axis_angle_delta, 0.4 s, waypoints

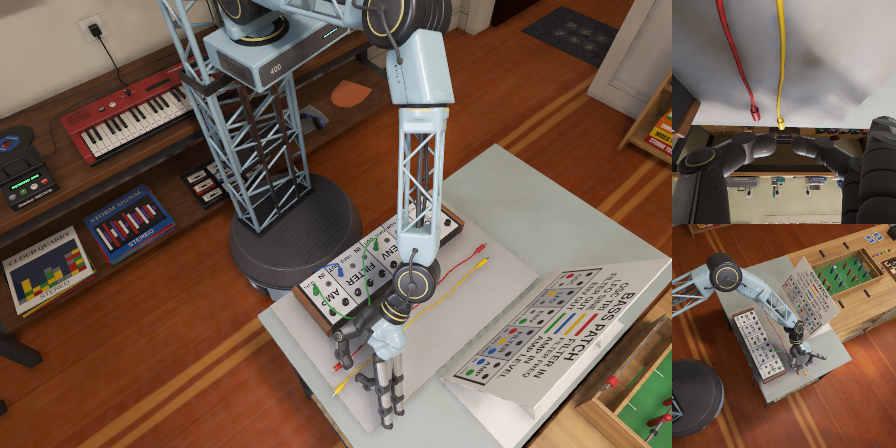R 756 -441 857, -6 -64 -77, 99 -13 4, 18, tips 0 -22 158, 30 117 164, 0 19 160, -30 124 157. Base. Camera 941 -616 1787, -42 39 -82, 74 67 -6

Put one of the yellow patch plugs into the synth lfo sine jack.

position: -0.5 2.3 -1.9; rotation: 0.21 -0.18 0.96 8.3; gripper: 1.8; thumb: 0.0 0.0 0.0; index: 0.0 0.5 -0.5; middle: 0.0 0.1 0.0; ring: 0.0 0.0 0.0
base: 0.0 0.0 0.0
